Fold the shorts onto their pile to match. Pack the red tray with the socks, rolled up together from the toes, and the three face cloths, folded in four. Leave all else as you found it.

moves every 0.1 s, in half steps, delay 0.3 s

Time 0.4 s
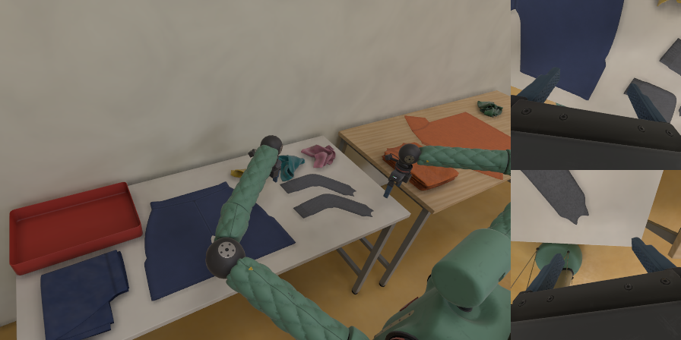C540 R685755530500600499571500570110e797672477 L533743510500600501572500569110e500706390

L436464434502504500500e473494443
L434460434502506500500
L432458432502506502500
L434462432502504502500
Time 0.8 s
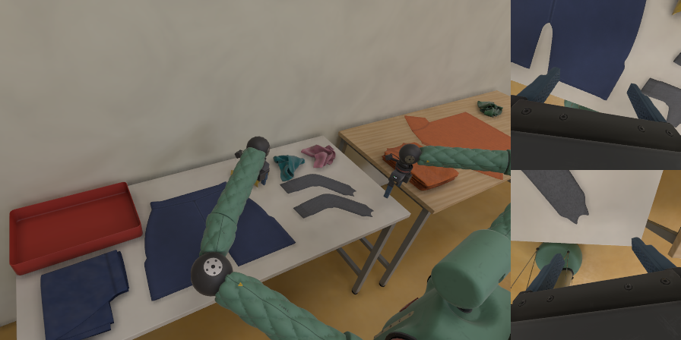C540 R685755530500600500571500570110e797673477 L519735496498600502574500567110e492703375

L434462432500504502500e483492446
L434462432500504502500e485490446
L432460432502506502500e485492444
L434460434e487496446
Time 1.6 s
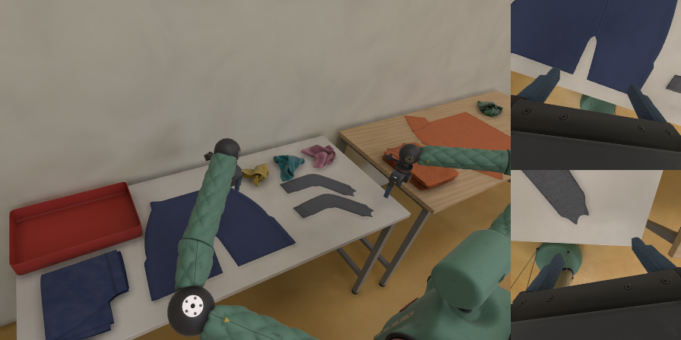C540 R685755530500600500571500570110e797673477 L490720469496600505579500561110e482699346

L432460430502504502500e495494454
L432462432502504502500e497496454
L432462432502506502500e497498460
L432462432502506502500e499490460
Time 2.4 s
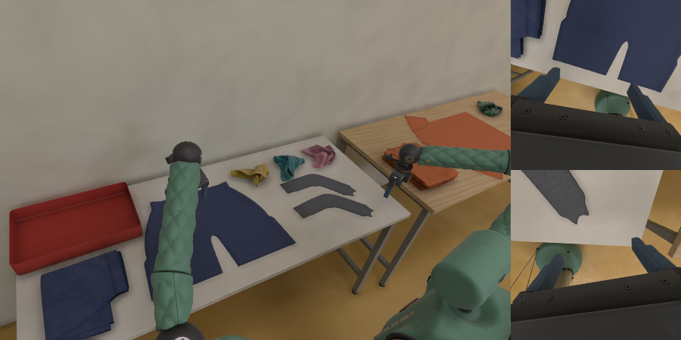C540 R685755530500600500571500570110e797673477 L462705442495599509583500555110e480696322

L432464432502504502500
L432462432502504502500e503494476
L434462432502506502500e505490476
L434460432502506502500
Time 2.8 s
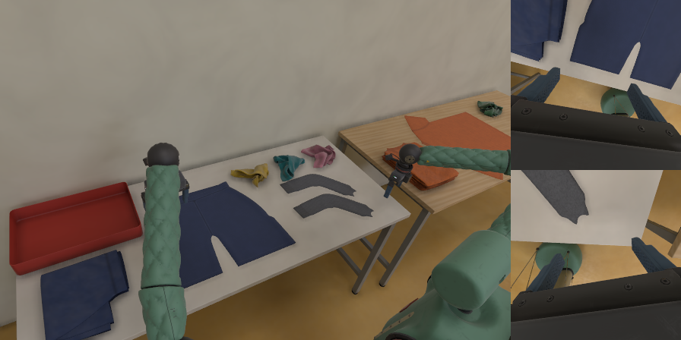C540 R685755530500600500571500570110e797673477 L448697429494599510585500553110e481692312

L449470447
L477484473
hold
L502498500
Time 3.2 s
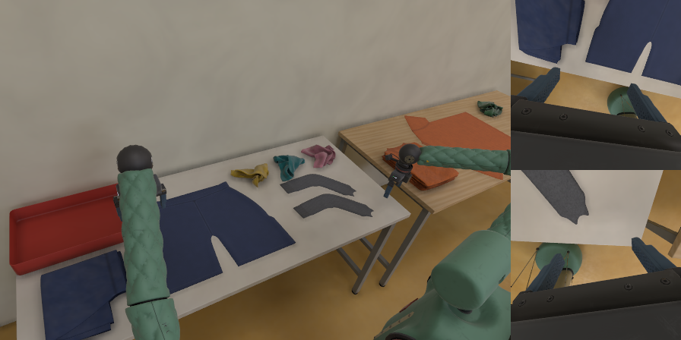C540 R685755530500600500571500570110e797673477 L434689416494599512587500549110e481691305

hold
hold
hold
L500496494
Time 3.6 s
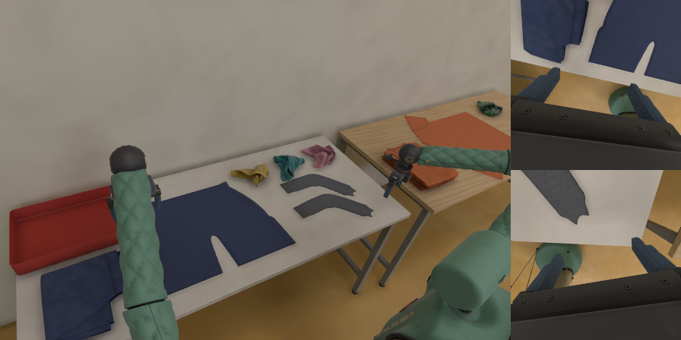C540 R685755530500600500571500570110e797673477 L432689415493599512587500549110e482691304

hold
L502496496
hold
hold
L487522476492500496500e502490502
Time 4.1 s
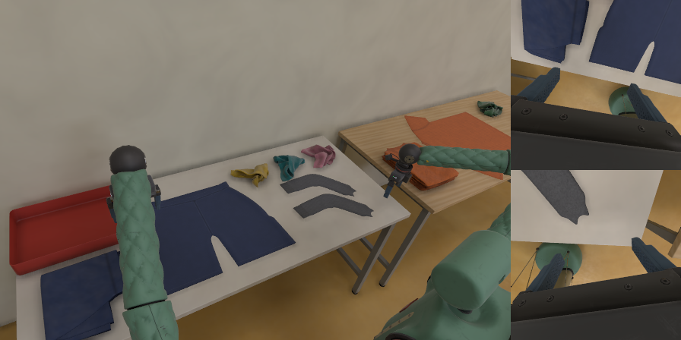C540 R685755530500600500571500570110e797673477 L432688414493599512587500549110e482690304

L471546455484500490500e504488494
L463558443480500487500e504486496
L465560443480500487500e506482496
L467556445480500489500e508474500
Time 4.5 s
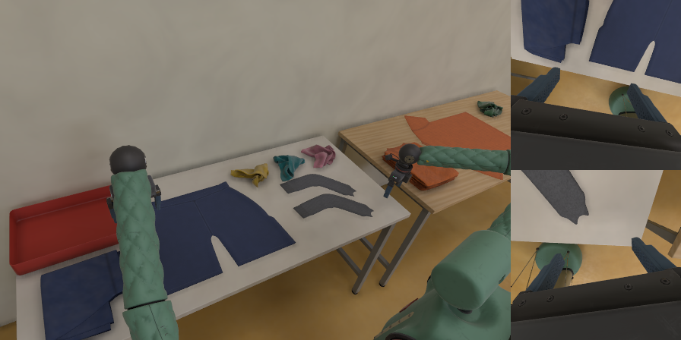C540 R685755530500600500571500570110e797673477 L432690413494599510587500549110e482690303

L465556445478500489500e508474508
L465556445478500487500e506476516
L467554447480500487500e501488520
L481530465488500494500
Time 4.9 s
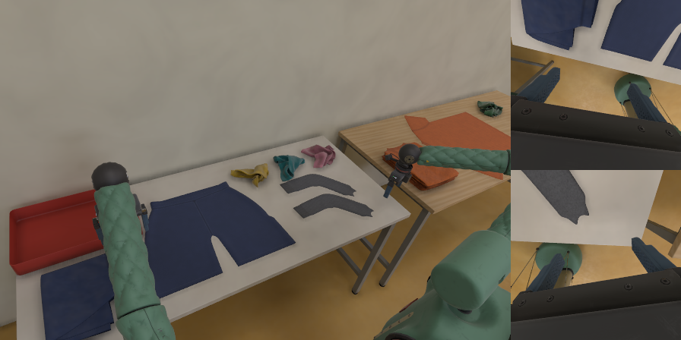C540 R685755530500600500571500570110e797673477 L424703402503600495587500549110e483686300

L494512486
R502496498
L502496498
hold
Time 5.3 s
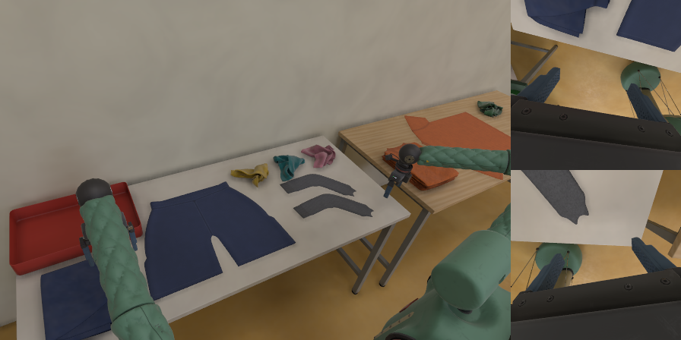C540 R685755530500600500571500570110e797673477 L418713392511598482587500549110e484683300

hold
L500498500
L500498502
hold
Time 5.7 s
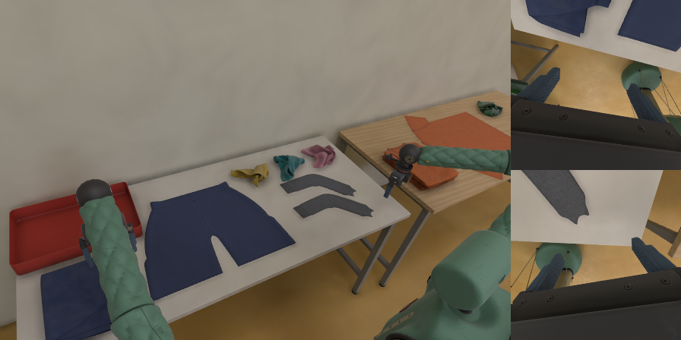C540 R685755530500600500571500570110e797673477 L418713392510598482587500549110e484683300

hold
hold
B501501500
B505502501
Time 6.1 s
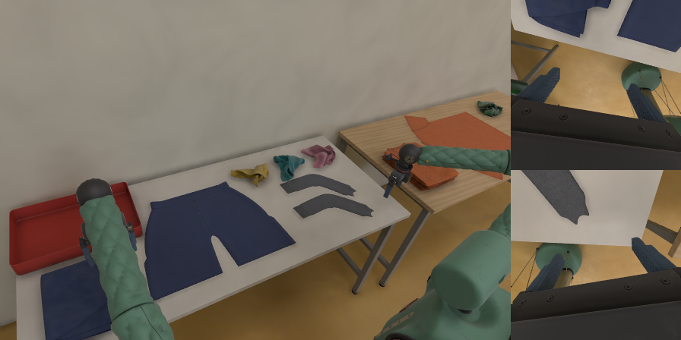C540 R685755530500600500571500570110e797673477 L417713393510598482587500549110e484683301

B511505503
B516508504
B521511505
B527514506
B531516507
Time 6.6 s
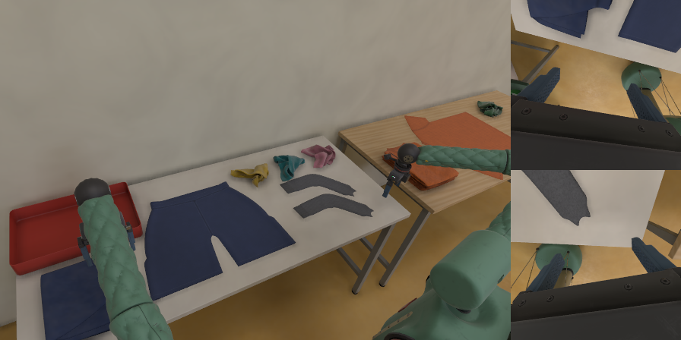C540 R683755531500600500571500570110e794673478 L416712392510598482587500550110e482683301

B535518508
B537519509
B540521510
B543522510
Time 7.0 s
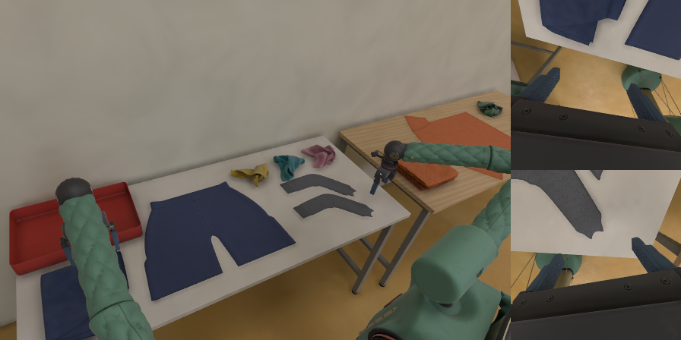C540 R668755535500600500570500572110e781673484 L403713392510598482586500551110e472683302

B543522510
B543522510
L504494496500500500500 B544523511
B542521510
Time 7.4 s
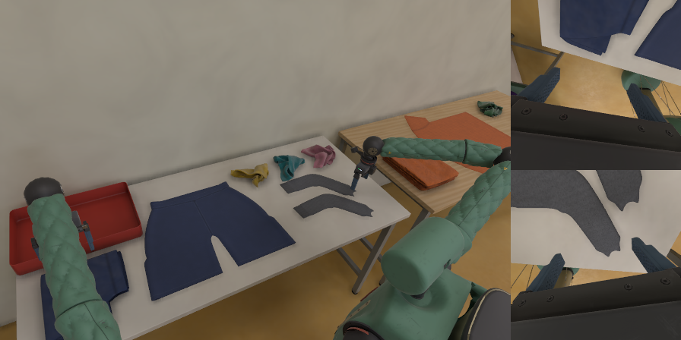C540 R645755541500600500568500573110e759673493 L384713391511598483585500553110e455683302

B539520509
B538519509
B533517508
B530515507
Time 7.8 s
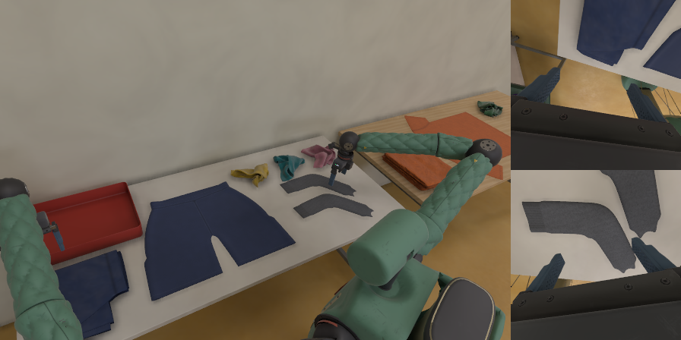C540 R620755546500600500566500575110e736673502 L364714389512598483583500556110e438683302

B524512505
B519510505
B514507504
B508504502
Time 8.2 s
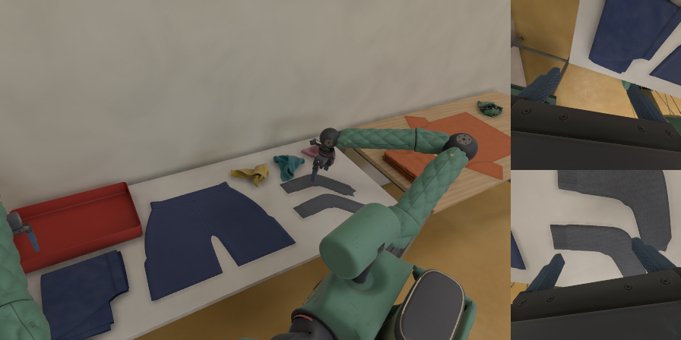C540 R600755550500600500564500577110e717673508 L347714386512598483582500558110e424683302

hold
hold
hold
hold
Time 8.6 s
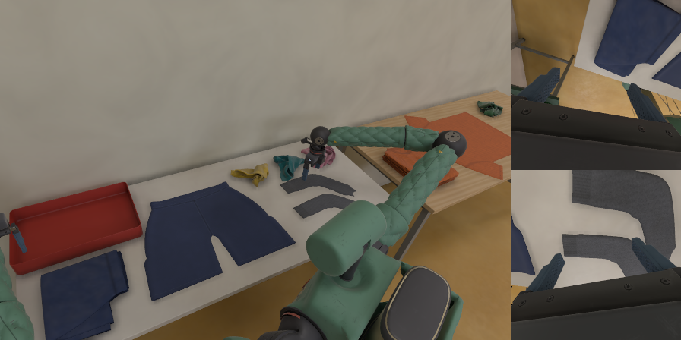C540 R591754551500600500563500578110e709672511 L341713385512598483581500559110e418683301

hold
hold
hold
L502496496
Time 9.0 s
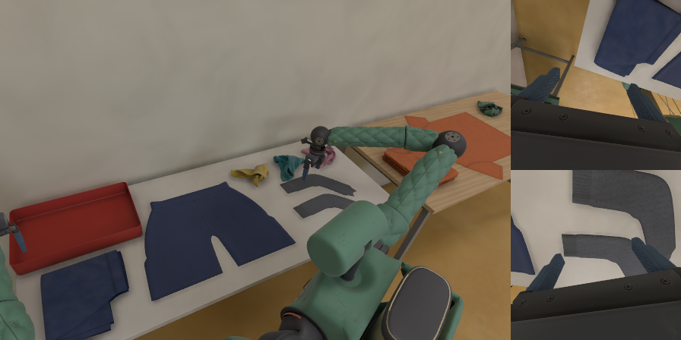C540 R592755551500600500563500578110e709673511 L341713385512598483581500559110e417683301

hold
hold
R484498500500502500497 L542508515502500500497
R466500501500504500493 L581518532502502502493
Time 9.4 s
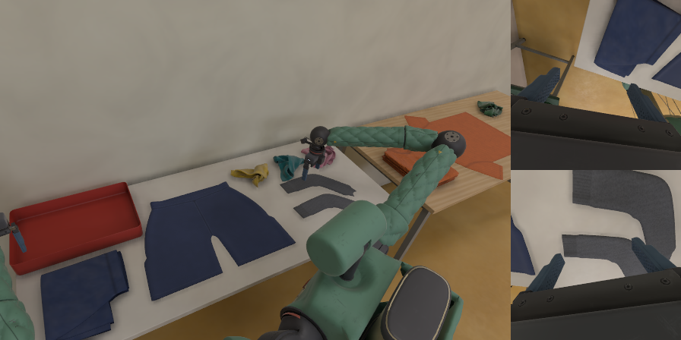C540 R591755551500600500563500578110e709673511 L341713385512598483581500559110e417683301

R458502501500506500500 L603522541502502502500e505508474
R458500503500506500497 L603522543504502502494e505504480
R458500503500506500500 L605520543e502506486
R458500501500506500496 L603520541504502500496e500506492
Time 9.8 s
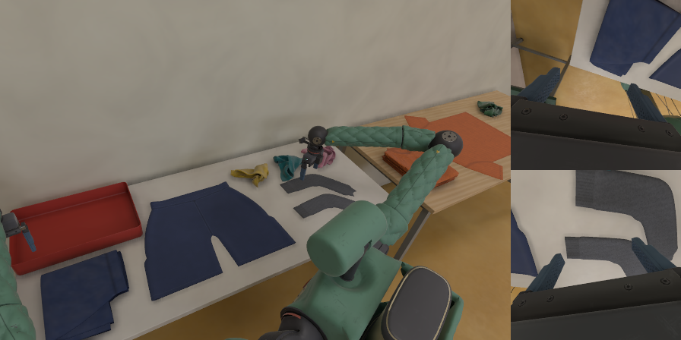C540 R588755552500600500564500577103e707675515 L348715388511598484581500558106e418684298

R458500499500506502500 L603522541e498504500
R458500501502506502497 L601522539504502500497e498504502
R458500501502506500500 L603522539504502500500e498502506
R458500501500506500497 L603522539504502500497e496502510
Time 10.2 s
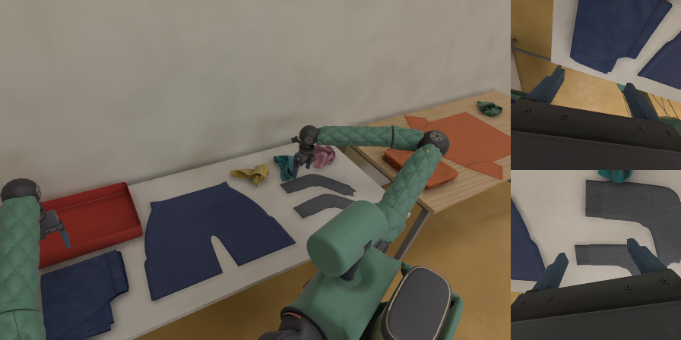C540 R579755553501600499568500574096e700681523 L370720398509598485582501557096e419685292

R458498501 L603522541504502500500e494502516
R458498501500504502496 L601522541504502500496e493498522
R458500499500506502500 L601522541e493496526
R458498499500506500497 L603522539504502500497e493492532
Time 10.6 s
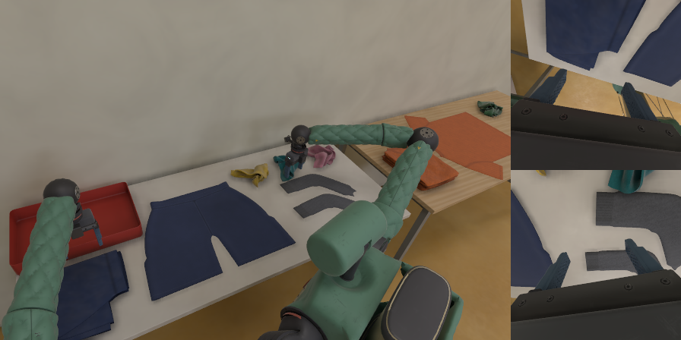C540 R570756553501600500571500571090e692681529 L391726406508599487583501556090e419685291

R456500501500506500500 L603522541e493490536
R456498501502506502497 L601522541504502500497e493490540
R458500501502506502500 L601522541504502500500e491492546
R458498499500506502496 L603520539504502502496e491490550
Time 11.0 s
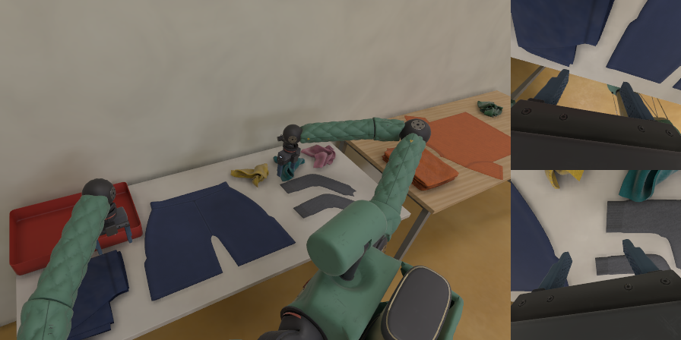C540 R561757554501600499573500568083e682673532 L412731415507599489584500555083e419684295

R458498501500506500500 L603520539e491488556
R456498501500506500497 L601522541504502500497e492488562
R456498501 L601522541504502500500e494486568
R458500501502506502497 L599522539504502500497e494488570
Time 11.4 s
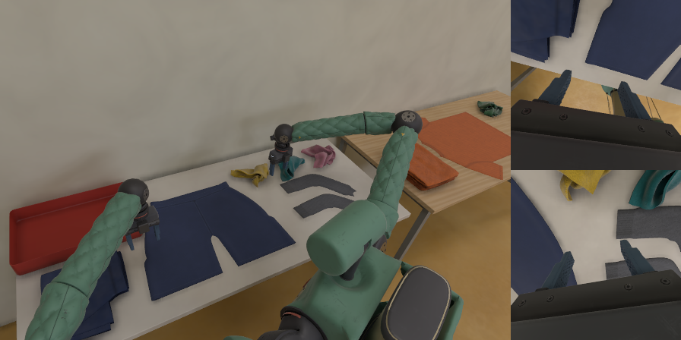C540 R551757555500600500576500565076e671666535 L433736423505599491584500554076e418681302

R458498499502506502500 L603522541e494488578
R458498499500506500496 L601522541504500500496e498486584
R456498501500506500500 L599522541504502502500e502484588
R458500501500506500497 L599522539504502502497e504484590
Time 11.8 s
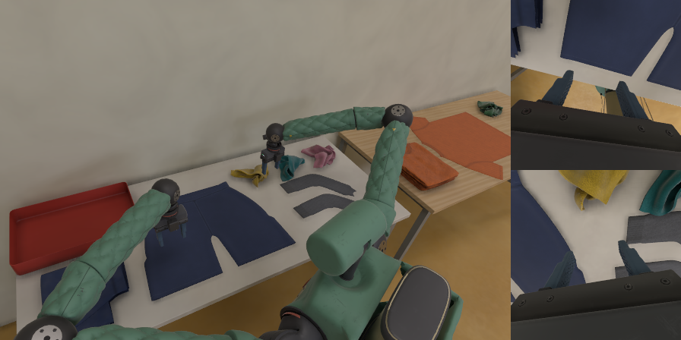C540 R542758556500600500579500562070e660661536 L454741432504600493585500553070e417677315

R458498499500506502500 L601522539504502500500e508486596
R456496501500506502497 L601520541504502500497e511488600
R458498501502504500500 L601522541504502500500e515490604
R456500501502506500496 L601522541504502500496e519490609
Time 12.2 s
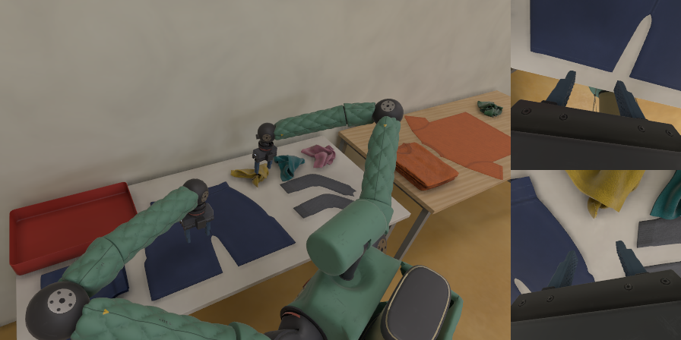C540 R533758556501600500581500558063e650657537 L474746441503600494586501552063e418673332

R456500499500506502500 L601522541504502500500e523492611
R456500499500506502497 L601522541504502502497e529494613
R458498501500506500500 L599522539e535496611
R458498501500506500497 L601520539504502500497e539496609
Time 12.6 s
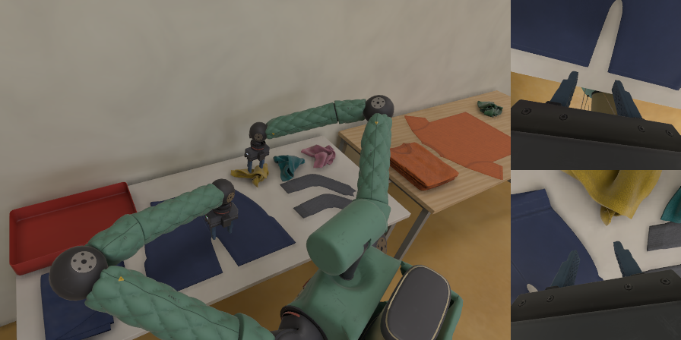C540 R524759557501600500584499555056e639654538 L495751450502600496586500551056e422668352

R456498501 L603522539504502500500
R456502499502504500500e450524517 L599524539504502502500
R456520499e449542527 L593536538
R456544499500502502500e441544527 L589548538
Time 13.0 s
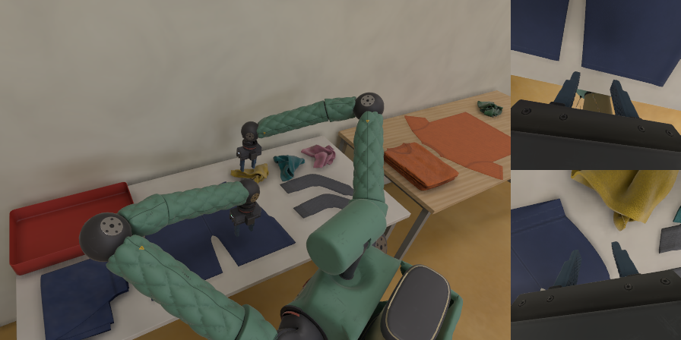C540 R515759558500600500586500551050e629653538 L517756459500600498587500549050e430665375

R454554499e429534520 L585556536
R454556497e426532516 L585558534
R452556497 L585558534
R454556497 L585556534
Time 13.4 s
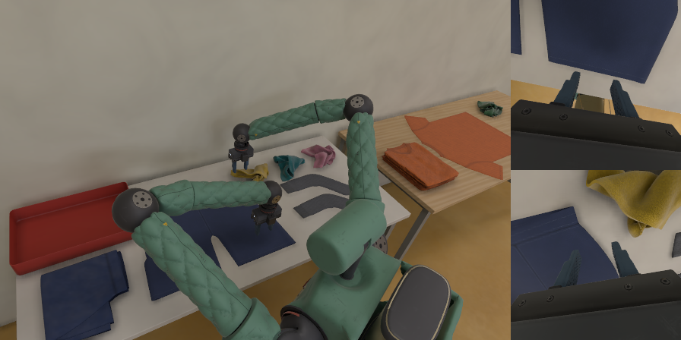C540 R505764559500600500587500549050e620658542 L537764467499600499587501549050e442665398

R456554499 L585556534e562542588
R458552499 L579552532e562540580
R474530499 L550532519e537530549
R490508496 L520510507e510518518
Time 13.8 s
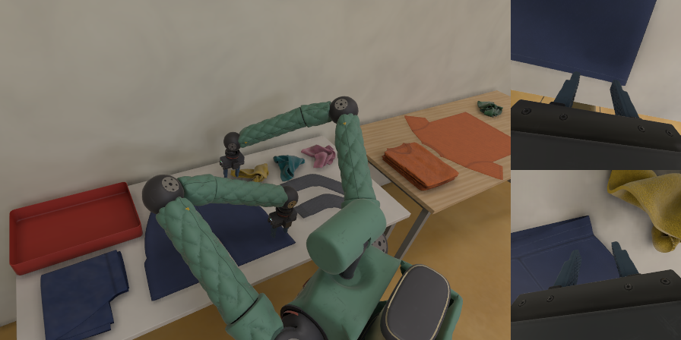C540 R495777559500600500587500549050e607662544 L554777475499600499587501549050e455671418

hold
hold
R500496498
hold
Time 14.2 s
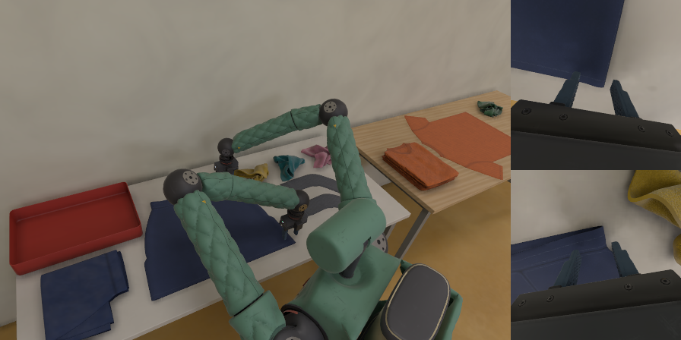C540 R490785559500600500587500549050e599666544 L566785480499600500587501549050e464675429

R500508500 L500508498
R498522502 L500522498
R498532502 L498534498
R498536502 L498538498
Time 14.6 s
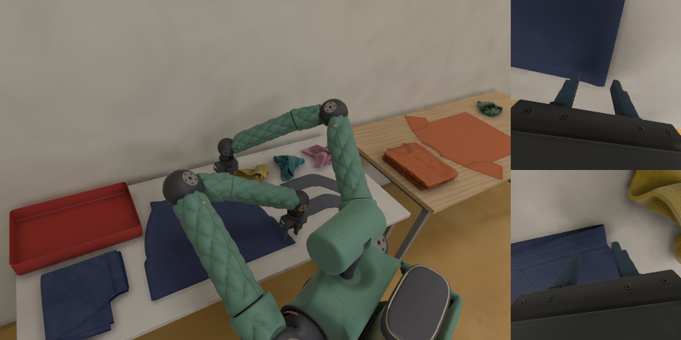C540 R489785559500600500587500549050e599666544 L565785480500600500587500549050e464675429

R498528502 L498528498
R500512500 L500512498
hold
hold
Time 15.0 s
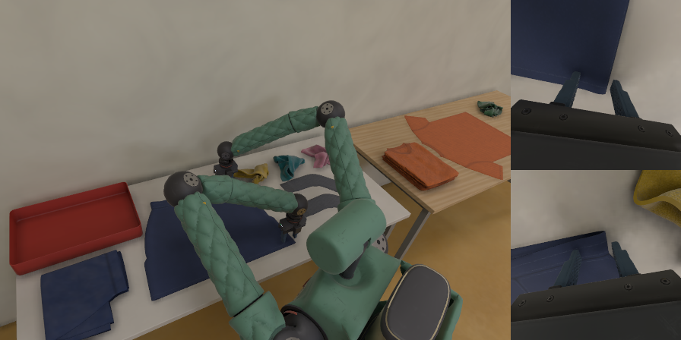C540 R489791560500600500587500549050e596669545 L565791480500600500587501549050e464679431

hold
R502504498 L502504498
R502508496 L502508496
hold
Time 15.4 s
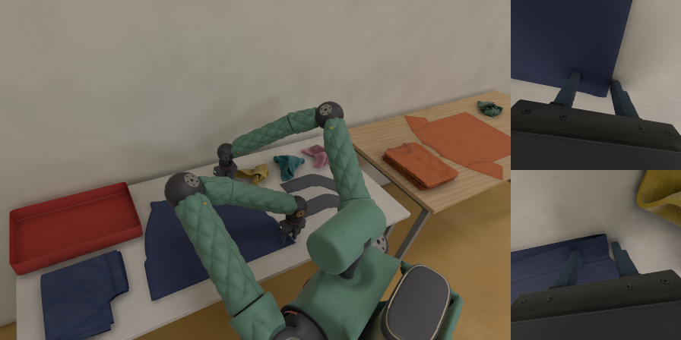C540 R489793560499600500587501549051e596670546 L565793480499600500587501549051e465680432

R502508498
hold
hold
R502506498 L500506498
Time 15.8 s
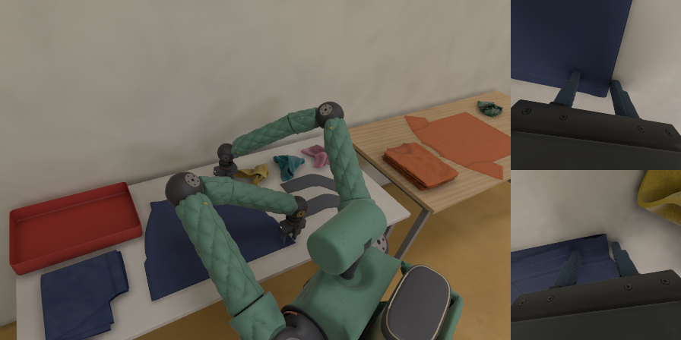C540 R489793560499600500587501549050e596670546 L565793480499600500587501549051e465680432

R502504498502500496494 L500504498500500496494
R500504496 L500504496
R498504496502502498489 L498504496502500498490
R500504496 L498504496502500498492
R502504496500500498491 L498504496502500498490
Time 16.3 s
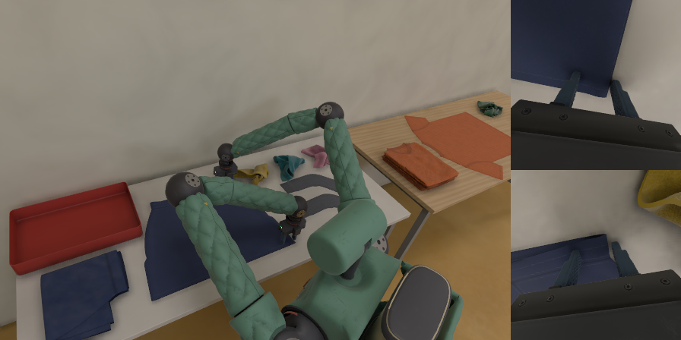C540 R489793560499600500587501549050e596670546 L565793480499600499587501549050e465680432

R498504496500500498490 L498504496
R498504496502500498496 L498504496500500498496
R498504496502500498500 L498504494
R498504496500500498494 L498504494500500498493e494508500
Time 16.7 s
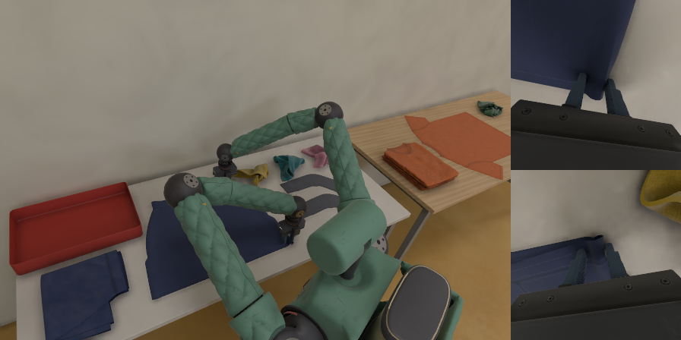C540 R488793560499600500587501549031e595670546 L564793479499600500587501549031e464680431

L496504494
R500506496502500498494 L496506494502500498495
R498506496
R498506496502500498495 L496504494500500500493
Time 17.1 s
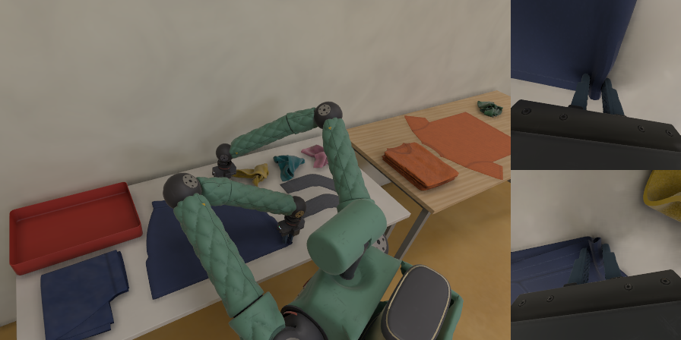C540 R487793559499600500587501549021e594670546 L564793479499600500587501549020e464680431

R496506494 L494506494
R498506496500500500496
R496506496 L494506494
R498506496 L494506494500500500494
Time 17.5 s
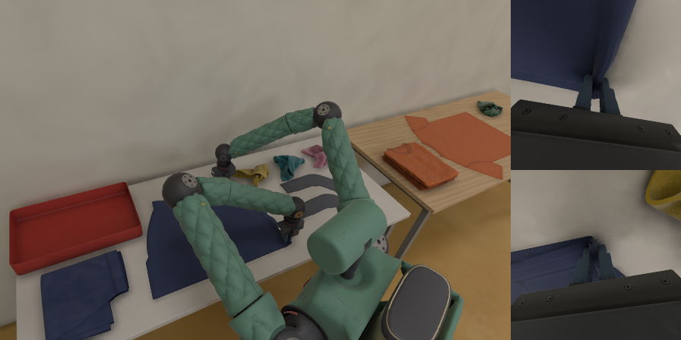C540 R487793559500600500587500549011e593670545 L563793479500600500587500548013e463679430

R496506494 L494506492
R496506494
L496506494
hold
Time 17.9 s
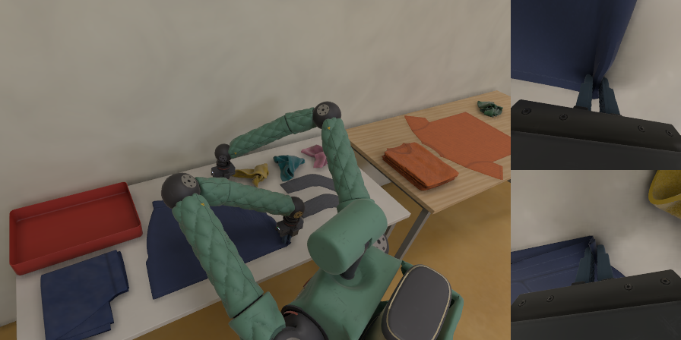C540 R486793559499600500587501549007e593670545 L562793478500600500587500548012e462679430

hold
hold
hold
R494486494502500498500 L488476488500500498500
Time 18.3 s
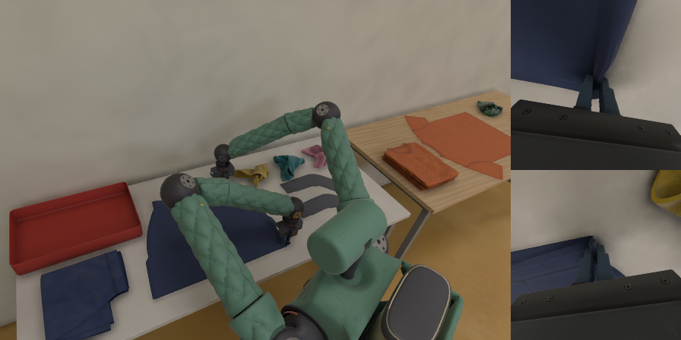C540 R485793558499600500587501549007e592670545 L562793478500600500587500548012e462679429

R486468490502500496500e488512502 L476446481502500494500
R480456485502500494500e492522508 L467428477504500492495
R482454486502500494500e488518506 L467428477504500492495
R482456486504500496500 L467432477504500494495
R478460485504500496500 L465436475502500494500
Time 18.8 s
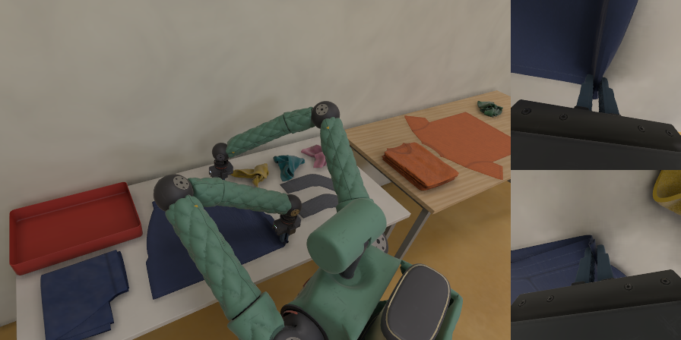C540 R483790557501600501587498549007e591669545 L558787476503600501587497548011e458677425

R476464483502500496500e472512497 L461440475502500494500e452490435
R474464483502500496500e476526505 L457440473504500494500
R474466485502500496500e472518501 L455442473504500494500
R472464483502500496500e462506493 L453444473502500494500
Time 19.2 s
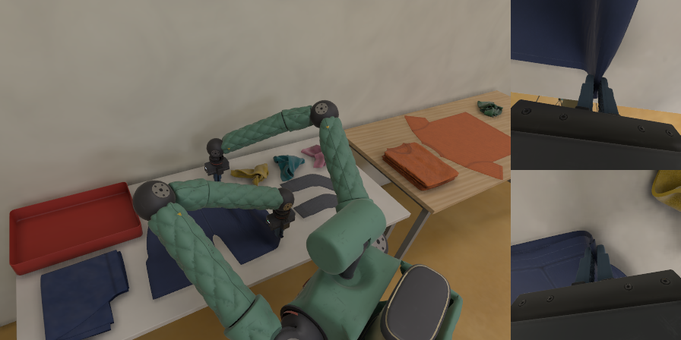C540 R479781555505600503587495549007e590668543 L551773472507600504587492548009e448672411

R471466479504500496500e460512495 L449448469502500492500
R471468479504500496500e466528503 L447450467504500492500
R468470481502500496500e468540509 L445452467504500494500
R468474481502500496500e466548511 L445458467502500494500
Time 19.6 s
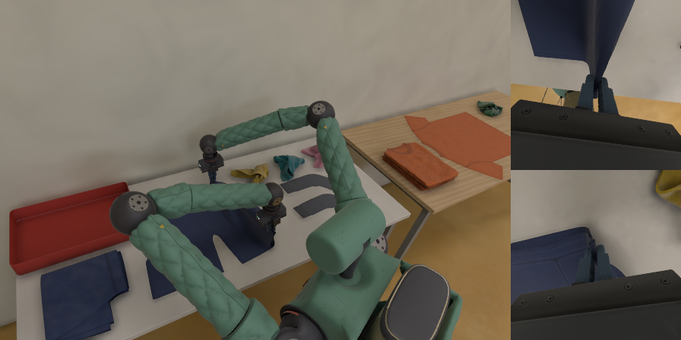C540 R473775552508600504587491549007e586668543 L541761467512599507587486548009e438668395

R468478481502500496500e466552511 L445462467502500494500
R469478479502500496500e464562513 L441466466504500494500
R471480479502500496500e466564513 L441470464504500494500
R482488488e472546507 L443474465502500494500
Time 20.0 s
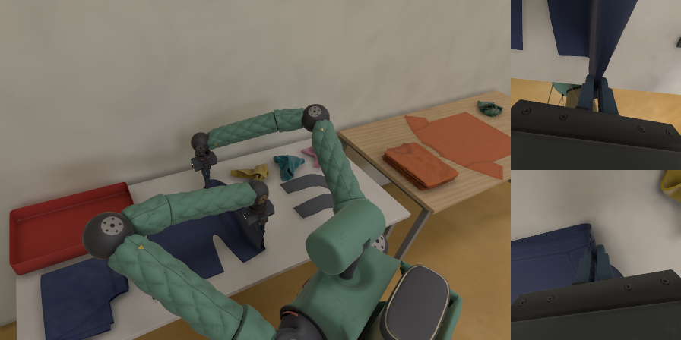C540 R467769548511599506587488549006e582673544 L529752460517598509586480548009e428669377

R494494494e480522501 L465482477
Re484512500 L488492490
L502498498500500500500
hold
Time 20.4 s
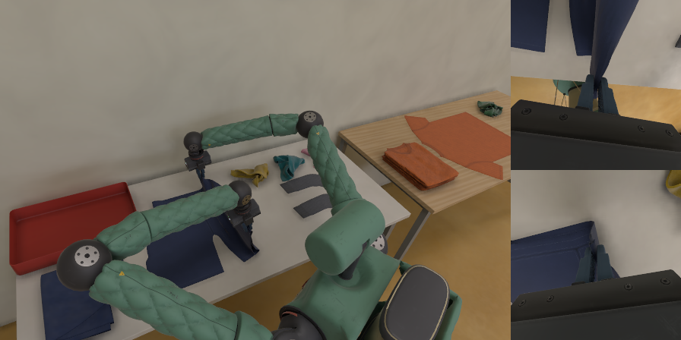C540 R462767545513599507586485548006e579682546 L516746453522597512585475547009e421673358

hold
hold
R500494496502500500500
R500492494 L500496496
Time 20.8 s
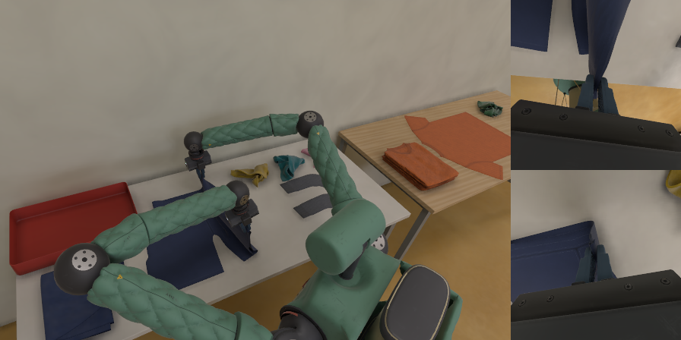C540 R462766545513599507586486548006e579682547 L516746453522597512585475547009e420674356

hold
R500496496
hold
hold
